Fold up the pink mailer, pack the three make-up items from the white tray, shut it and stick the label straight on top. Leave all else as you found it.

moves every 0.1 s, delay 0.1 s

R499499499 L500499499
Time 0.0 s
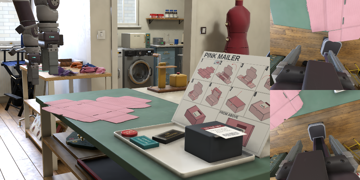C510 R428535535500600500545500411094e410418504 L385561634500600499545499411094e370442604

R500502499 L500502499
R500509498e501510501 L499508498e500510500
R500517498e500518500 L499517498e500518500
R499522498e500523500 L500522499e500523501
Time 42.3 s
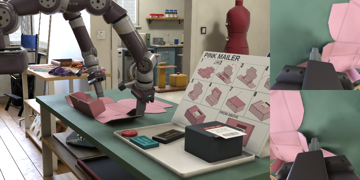C510 R505584581491594534549534420000e466476553 L459585658525593475547465419000e413470657

R499500502 L503500493500499500500
R499499504500499500500 L506499486
R497492505 L505493486
R495485506 L504485490
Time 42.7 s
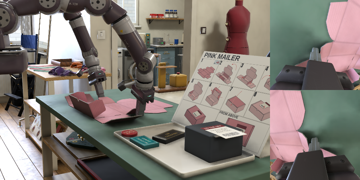C510 R505584582491594534549534420000e466476554 L461585655525594475548466419000e414469654

R493482509 L504482491
R491482512 L505483488
R490483515 L508484485
R489486517 L509486483
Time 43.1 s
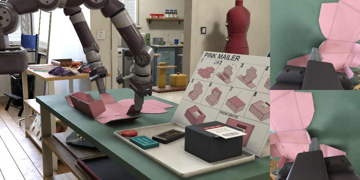C510 R502577587491594534549534420000e463468557 L463578650525594475548466419000e414464650

R488490517 L509490482
R487495517 L509494482
R488499518 L510499481
R487503519 L511503480
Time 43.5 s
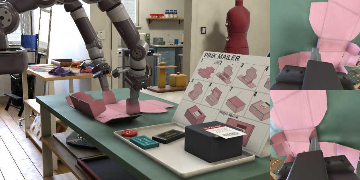C510 R497574594491594534549534420000e461465562 L468574642525594475548466419000e416462645

R488506519 L511507481
R488509519 L510510482
R489514517 L509514484
R491517513 L507517487
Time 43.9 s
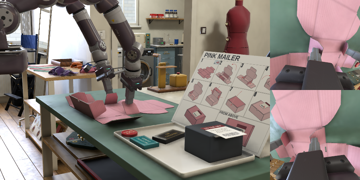C510 R492577602491594534549534420000e459468567 L472578634525594475548466419000e420467640

R494516508 L504516491
R496513504 L502513495
R497507502 L500508498
R498501500 L498500500
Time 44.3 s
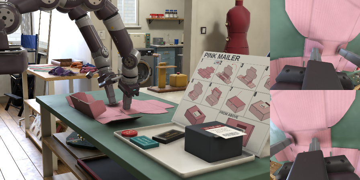C510 R491584605491594534549534420000e460472569 L475585631525594475548466419000e422472638

R501489495 L495487506
R506475488 L491475513
R511466479 L486467520
R513465474499500500500 L483465523500500501510
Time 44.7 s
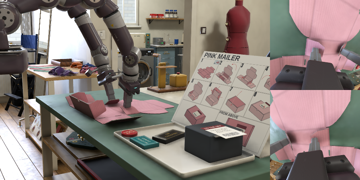C510 R493577602491594534549534420000e459466565 L472578635525593475548466419000e418464641

R507468481495500499500 L487465515503501509508
R500472490490500498523 L492467506507502518532
R495475493487499498500 L495482502510502522500
R490477492487499498522 L497500500511502522500
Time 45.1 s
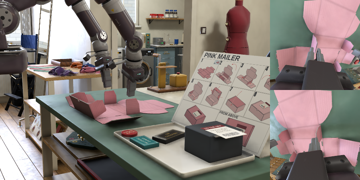C510 R495564595493596525550525417023e456455564 L468564640510598481551478417035e418456640

R484480490487499498500 L497516500509502517500
R479483489487499498500 L497524500506501511500
R476489488487499498500 L498524500
R477493488487499499500 L498519500
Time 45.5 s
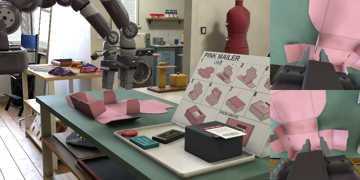C510 R488557591496600507552508415035e448446567 L467572640487599491551499414035e424468636

R485496492 L499510500
R494499496497500500500
hold
R499499499 L499499500
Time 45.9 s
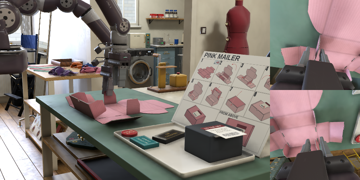C510 R483556588497600498552500415035e446445568 L467576640487599491551499414035e425471637

L499499500
L501499496
L504499492500501500465
L503499494
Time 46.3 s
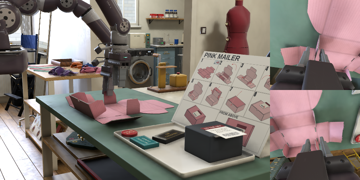C510 R483556588497600498552500415035e446444568 L468576639487599492551499414030e425471635

L500500498
L499500499
L498500499501500499500
L496499498504500493500
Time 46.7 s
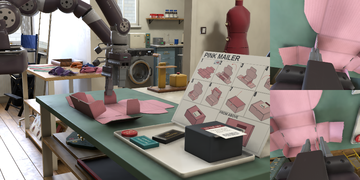C510 R483556588497600498552500415035e446444568 L469576638487599492551500414002e425471635

L494498497508500487500
L493498496510500484500
R501501501499500500500 L492498496510500484500
R509509503498500502500 L492498496509500485500
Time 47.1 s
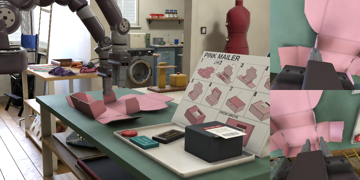C510 R483556588497600498552500415035e447445569 L467575636507600504551500414002e421460630

R518517505496500504500 L493499496509500486500
R519521505496501504500 L494499495508501486500
R513521503497501503500 L494499494508501486500
R507520502498500502500 L492500495508500485500
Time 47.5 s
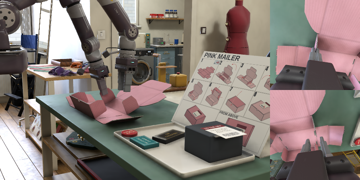C510 R490564590491599493552499414035e454457572 L464574635528595516550500414002e410460624

R503518501498500502500e505514503 L491500496509500484500e453526488
R501515500498500502465e508517504 L492500497509500485500e461524491
R500509500e505511502 L496500498505500491500
Re501505501
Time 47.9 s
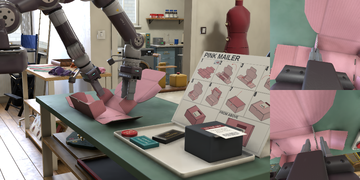C510 R492571590487599490552498414011e457465574 L461575633546584527550499414002e394469620

R500500500 L501499501501500499500
hold
hold
L500499501501500499528
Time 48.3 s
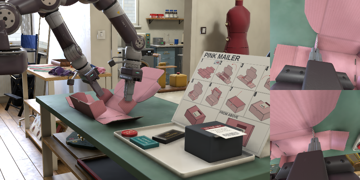C510 R492571590487599490551498414002e457465573 L461575633547584527551499414002e394469620

hold
L497495499499500503500
L488484494495500510500
R499500500501500498500 L481475490491500516500
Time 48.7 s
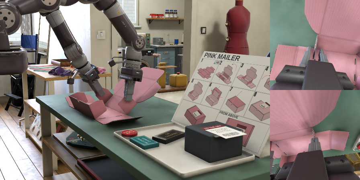C510 R492571590486599490552498414002e457465573 L459572632542587524551500414030e397463620

R497500499503500494500 L480475491491500516500
R496500498504500491500 L483479493492500514500
R495500497505499490500 L484480495492500514500
R495500497505499491500 L482480496492500514500
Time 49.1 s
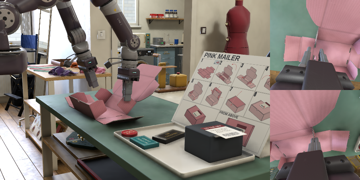C510 R491571590497600496551498414002e455459572 L452561629522597513551500414030e408443622

R494501496505500490500 L480480496492500515500
R493501496506500489500 L482482494493505513512
R492502495507500488500 L488492492495521509500
R493502496507500488500e491495494 L494502493498533505523e502501502
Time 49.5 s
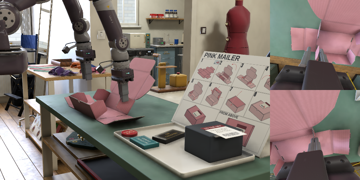C510 R488572588514599506551498414002e451453570 L446555626506600502538500408030e408437625

R494501497506500489500e483503490 L497506495500532502500e505504501
R495501497505500491500 L498506496501528501500
R494502496505500491500e472513484 L498505497501526501534e504503499
R494502496505500490500 L498506498500528501500
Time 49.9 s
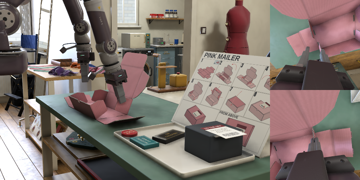C510 R487572587528595514550498414002e443455565 L445558625504600501494501400064e410439624

R492503496506500489500e455525476 L497507498500531501500e504504501
R490504496507499488500 L498507498501535501506
R491505495508499487500e473518485 L499508498501538501500e504504499
R492506495508500486500e490511493 L499510499501540501500
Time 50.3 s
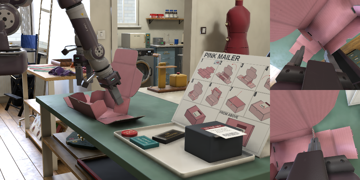C510 R484574586544586525551499414002e427464556 L444561624502600499446500416070e412441624

R493507495508500485500e501510499 L498510500501541501500
R494506496506500488500e504509501 L499508500500534501500
R495503497503500493500e503506501 L499504500500518501500
hold
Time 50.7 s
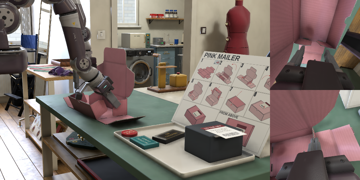C510 R482576584558575532550499413002e428467556 L444565624499600499414499449070e415444624

hold
hold
hold
hold
L496507497500497500500
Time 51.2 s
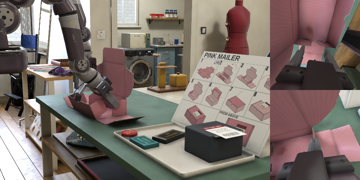C510 R482576584558575532550499413002e428467556 L444565624499600499414499450070e415444624

L494514494500495500500
L497512496
L503506501
L504507505
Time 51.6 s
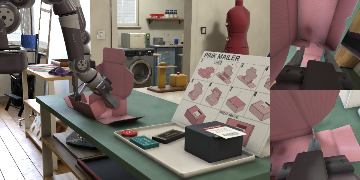C510 R482576584558575532550499413002e428467556 L444568622499600499416499446070e417447623

L505508506
L504509506
L503509506501500499492
L500508504
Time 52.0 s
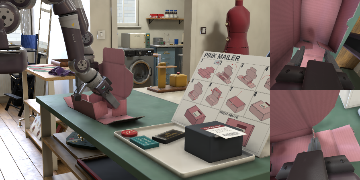C510 R482576584558575532550499413002e428467556 L447570624499600498416498446069e418449625

L498507502
hold
hold
hold
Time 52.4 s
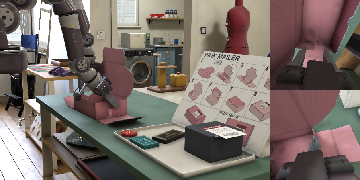C510 R482576584558575532550499413002e428467556 L448570625500600498416499445060e418450625

hold
R499500500499500500523
R499499500
R499499500499500499500e502498501
R497496499e502495502 Le502503499
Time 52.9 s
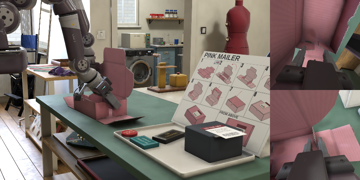C510 R482576584558575532550499413025e428467556 L448570625500600499416500445061e418449625

R487481492e498479498 Le502505499
R478467483e495463491 Le501504499
R490468472504499502500e507465479 Le502505499
R510479463508498506487e519478466 Le502505500
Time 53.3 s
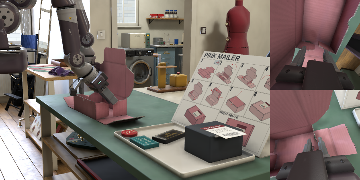C510 R476566579558575532550499413025e428454552 L448570625501600499416500445061e418450625

R525490458510498508500e528490458 Le502505500
R532496457510498508494
R534500459511498509500
R534504461511498509495
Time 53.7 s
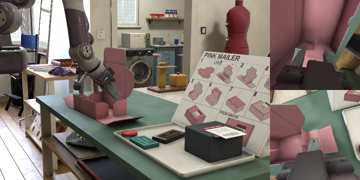C510 R487562562548575546552518416002e442453534 L448570625501600499416500445061e418450625

R535515469511498508500
R534527479510498508500
R527532489507499506500
R520531496504500503500
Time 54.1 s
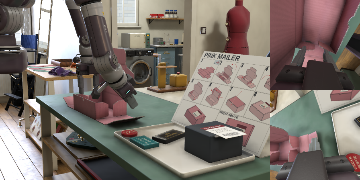C510 R503571550536572559551538423000e456468521 L448570625501600499416500445061e418449625

R509524504
R499518509
R496509508
R498502504
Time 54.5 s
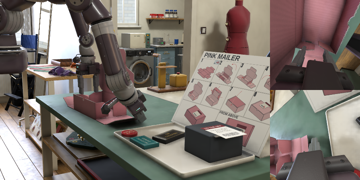C510 R506581551534571561550541424000e459476522 L448570625501600499416500445061e418449625

hold
hold
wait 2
R499499502
hold
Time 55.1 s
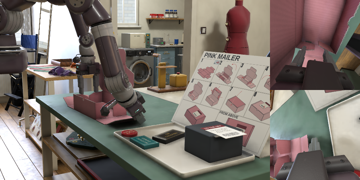C510 R506581551535571561550540424000e459476522 L448570625501600499416500445061e418449625

hold
hold
R495500506499500499500
R491501511
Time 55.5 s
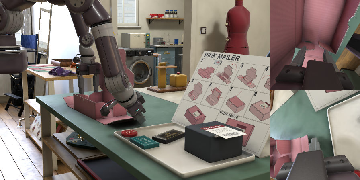C510 R505582553535571560550540423000e459476523 L448570625501600499416500445061e418449625

R492497510502500501500
R493492508505500503500
R494487508506500504500
R493485510508499505500
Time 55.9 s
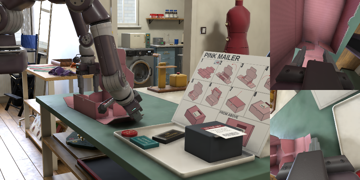C510 R503579556533569564549546425000e459474524 L448570625501600499416500445061e418449625

R492484512509499506500
R491486513510500506510
R489492511508500505500
R487498509506499504516
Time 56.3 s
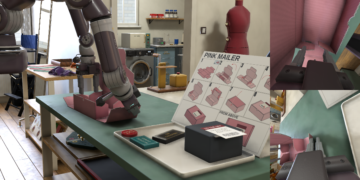C510 R499574561528563572544559432010e459472523 L448570625501600499416500445061e418450625

R489499508506499504500
R491496508507500504518
R493492509506500504500
R492489511505500503517
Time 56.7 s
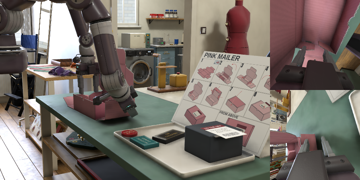C510 R496572564524558578540567438044e459473523 L448570625501600499416500446061e418449625

R490488514
R488489517502499501510
R487493519502499501500
R487497520502500501487
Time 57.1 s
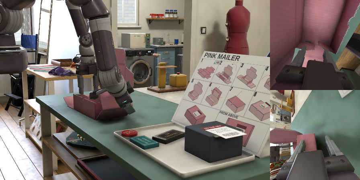C510 R491568570523555580539570440070e458470527 L448570625501600499416500446061e418450625

R485496523500499500500
R483493525497499498496
R484493523492499495500
R486496520488499492500
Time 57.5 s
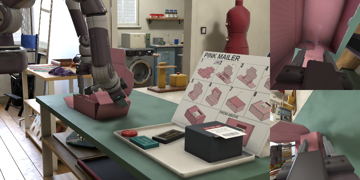C510 R485566580524559577541566437053e456465535 L448570625501600499416500446061e418450625

R488500518485500490500
R490502515483500489496
R492505511483499489500
R494508507483499490496e479496524 Le502503500
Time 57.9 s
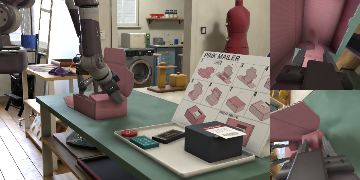C510 R481567586535570562550542424049e448459548 L448570625501600499416500446061e418450625

R496509504484500490500
R498509502485500491493
R499510501487500492500
R499511500488500493490
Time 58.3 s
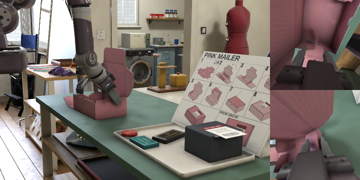C510 R481571587545577546555517418039e441460556 L448570625501600499416500446061e418450625

R501511497488501493500
R502510497489501492500
R503508497491500492500
R504507497494500493500
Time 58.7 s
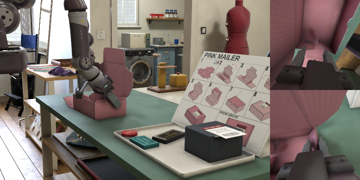C510 R481575586554577534555498417029e438463561 L448570625501600499416500446061e418450625

R505508497495500493500
R505508496495500492497
R505508496495500492500
R505507496495500493500
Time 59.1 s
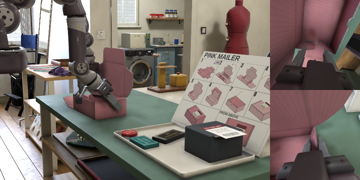C510 R483578585562573529555486418027e438468563 L448570625501600499416500446061e418450625

R504504497497501495500
R503502498499501498483
R502503499
hold
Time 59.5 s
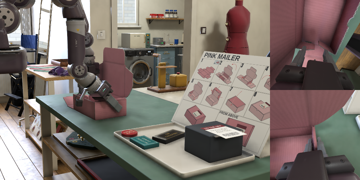C510 R483579584563572528555484418017e438469564 L448570625501600499416500445061e418450625

R503503499
hold
hold
hold
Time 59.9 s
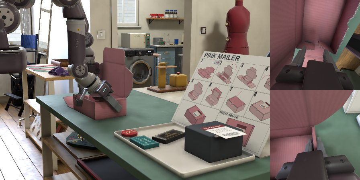C510 R483579584563573529555485418017e438469563 L448570625501600499416500445061e418450625

hold
hold
R503503499498501496509
hold
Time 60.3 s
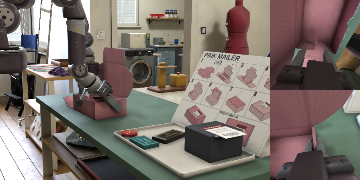C510 R483579584563573529555485418017e438469563 L448570625501600499416500445061e418450625

R503504499
R502506500499501498509
R502508500
R502509500
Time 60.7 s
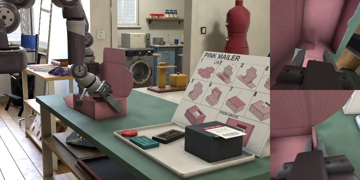C510 R483579584564572527555483418019e438469564 L448570625501600499416501445061e418450625

R502509500500500498509
R502509500
R502508500501500498510
R501508501501500499506
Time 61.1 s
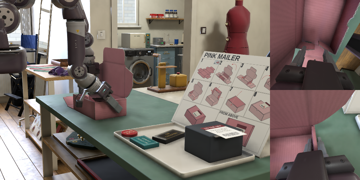C510 R483580584564572526554482418030e438470564 L448570625501600499416500445061e418450625

hold
hold
hold
hold
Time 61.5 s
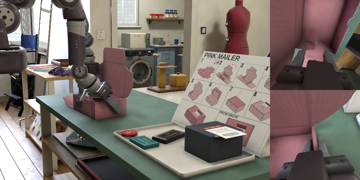C510 R483581584563573526554482418026e438470565 L448570625501600499416500445061e418450625

R502504501502500497497
R502504501502500497496 L497502500500499501489
L494488502500491501500
R502504501502500497497 L492472506500481501500
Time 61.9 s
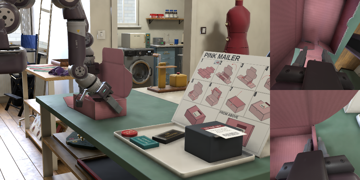C510 R483581584563573526555482418022e438470565 L447569625500600499419500441050e417448625

L491469509500469500500
L489478512500459500500
L486485515499454501500
L484489517499453501500
